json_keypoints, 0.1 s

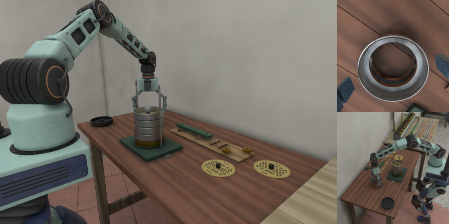R 553 346 69, 0 0 -100, 76 -65 0, 138. Base. Camera -24 -561 373, 59 76 -27, 79 -62 -2
{"arm": {"points": [552.1, 346.3, 188.8, 492.4, 397.4, 68.6, 612.7, 295.1, 69.0]}, "base": [0.0, 0.0, 0.000]}

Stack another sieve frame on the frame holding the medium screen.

{"arm": {"points": [551.9, 346.0, 177.4, 492.3, 397.3, 57.1, 612.8, 295.0, 57.7]}, "base": [0.1, 0.2, 0.000]}
